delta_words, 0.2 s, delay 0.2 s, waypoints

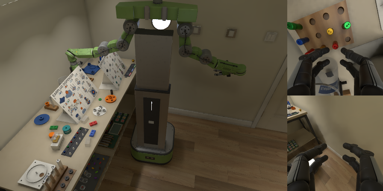R 666 995 1522, -38 54 75, 89 0 46, 40, tips 18 -28 147, 18 28 146, -18 28 146, -18 -28 147. L -634 1052 1526, 0 100 0, 80 0 -60, 28, tips 18 22 146, 18 -23 146, -18 -22 146, -18 22 146. Base. Camera 1150, -1 64 77, 100 1 0

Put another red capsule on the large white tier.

R right 0 tipaway 0 close 1t500501500i500500500m500500500r500501500 L down 5 away 1 tipaway 0 open 1i500500500m500500500r500500500 B500500500
